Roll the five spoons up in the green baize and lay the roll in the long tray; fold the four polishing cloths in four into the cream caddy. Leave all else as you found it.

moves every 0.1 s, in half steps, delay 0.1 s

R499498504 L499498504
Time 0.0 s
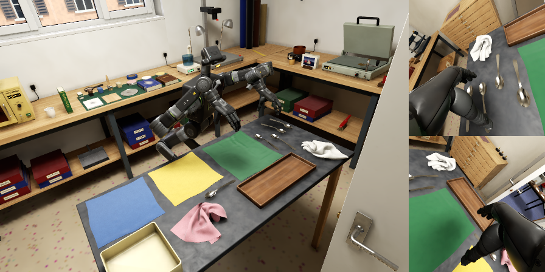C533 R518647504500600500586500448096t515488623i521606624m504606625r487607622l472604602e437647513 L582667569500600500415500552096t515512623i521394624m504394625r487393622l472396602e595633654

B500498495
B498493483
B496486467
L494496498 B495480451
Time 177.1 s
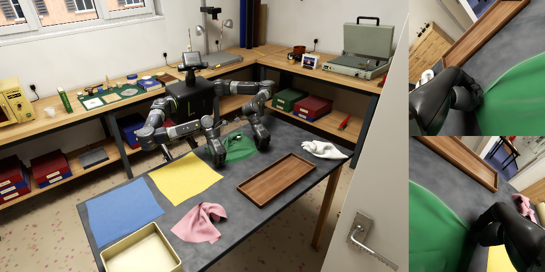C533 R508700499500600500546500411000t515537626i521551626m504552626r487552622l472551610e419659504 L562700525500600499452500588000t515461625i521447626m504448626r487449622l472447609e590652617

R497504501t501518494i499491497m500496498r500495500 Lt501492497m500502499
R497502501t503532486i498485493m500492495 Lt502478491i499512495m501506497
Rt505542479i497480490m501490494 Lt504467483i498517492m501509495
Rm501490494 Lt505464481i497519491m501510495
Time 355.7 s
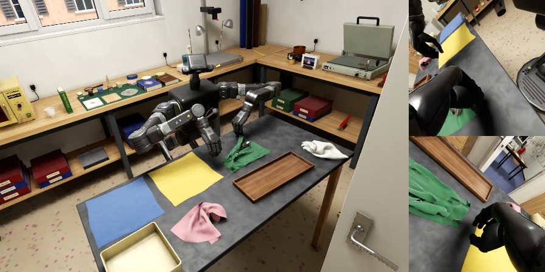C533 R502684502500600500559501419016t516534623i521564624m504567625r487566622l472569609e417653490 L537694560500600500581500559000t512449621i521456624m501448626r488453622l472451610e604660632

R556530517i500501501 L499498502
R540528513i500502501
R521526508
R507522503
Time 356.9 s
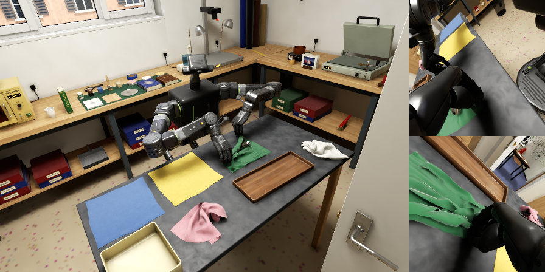C533 R514699505500600500559500419022t515529625i521565626m504566626r487566622l472568609e430659488 L537694560499600500581500559000t512449621i521456624m501448626r488453622l472451610e604660632

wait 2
Rt500506500i500494500m500494500r500494500l500495500
hold
Rt500506500i500494500m500494500r500494500
Rt500505500i500494500m500494500r500494499l500495500
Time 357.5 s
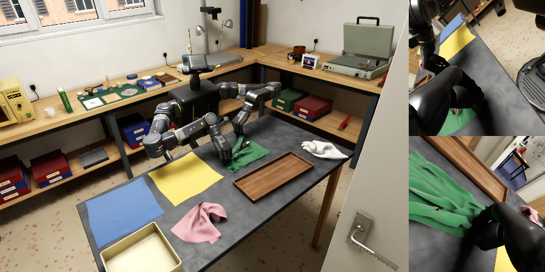C533 R514699505500600500559500419012t515533625i521561626m504561626r487561622l472564609e430659488 L537694560499600500581500559000t512449621i521456624m501448626r488453622l472451610e604660632

Rt500505500i500494500m500494500r500494500
Rt500505500i500494500m500494500r500494500l500496500
Rt500505499i500493499m500494499r500495500l501496500
Rt500505500i500493499m500494499r500494500l500496500
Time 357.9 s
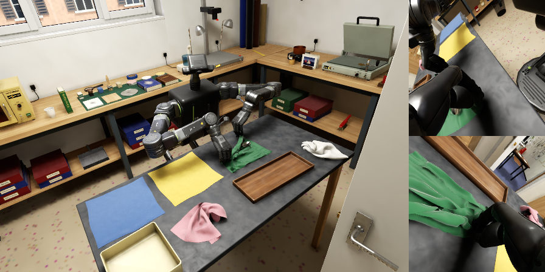C533 R514699505500600500559500419001t515539625i521554626m504554626r487554622l472560609e430659488 L537694560499600500581500559000t512449621i521456624m501448626r488453622l472451610e604660632

Rt500506500i500494499m500494500r500494500l500496500
Ri500494499m500495500r500495500l500496500
Rt500508499l500496500
Rt501511496i499492497m500498498l500494500
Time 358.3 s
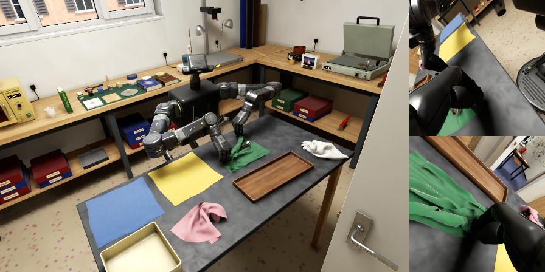C533 R514699505500600500559500419000t514539626i522551626m504548626r487548622l472555609e430659488 L537694560499600500581500559000t512449621i521456624m501448626r488453622l472451610e604660632

Rt503525489i498486494m501495496l500495500
Rt505539482i497479490m501490495
Rt506542480i497479490m501490495
hold
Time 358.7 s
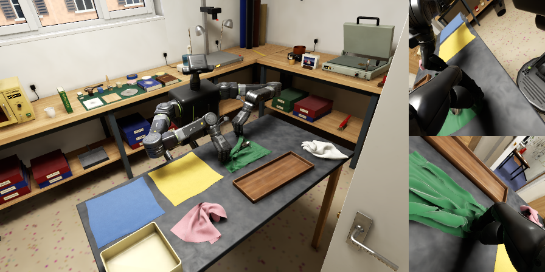C533 R514699505500600500559500419000t514543625i522550626m505547625r487547622l472549609e430659488 L537694560499600500581500559000t512449621i521456624m501448626r488453622l472451610e604660632

hold
hold
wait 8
R497496501
R497490503
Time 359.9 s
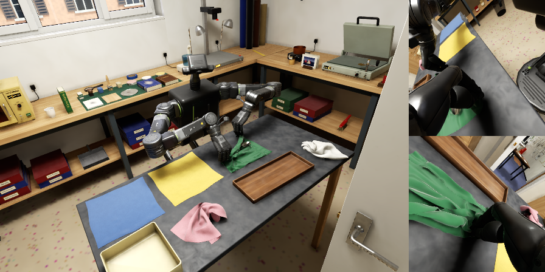C533 R514699505500600500559500419000t514544625i522551626m504546625r487547622l472549609e430659488 L537694560499600500581500559000t512449621i521456624m501448626r488453622l472451610e604660632

R496486505
R495484507
R495484507
R495482507
